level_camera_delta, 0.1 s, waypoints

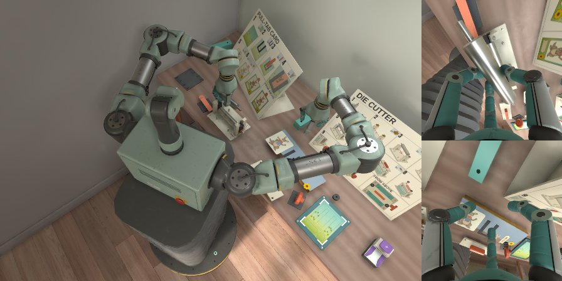R 417 980 622, 0 100 0, 54 0 -84, 66, tips 0 -41 146, 36 21 147, -35 20 147. L 53 952 742, -1 100 1, 72 0 70, 26, tips 0 25 147, 14 -13 144, -13 -13 144. Base. Camera 1110, -1 87 49, 100 1 0

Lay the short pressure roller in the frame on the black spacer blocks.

R499499500500501500501t500500500i500500500m500501500 L515507478500513499485t500476489i483515488m518516487 B499500500
